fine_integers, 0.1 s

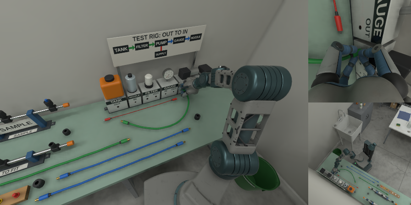R 668 -91 57, 62 19 -76, 72 -52 46, 12, tips 0 -22 155, 7 0 150, 0 9 150, -21 0 155. Base. Head -4 47. Camera 18 157 634, 68 -5 -73, -7 -100 0
66772,-9067,5700,24027,14337,10049,1214,0,-2168,15467,734,0,14965,0,947,15005,-2086,0,15519,0,0,0,-665,8217

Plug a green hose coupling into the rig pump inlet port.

66918,-9113,5676,23948,14306,10181,27,0,-968,14967,134,0,14565,0,247,14605,-86,0,14419,10,0,9,-675,8209
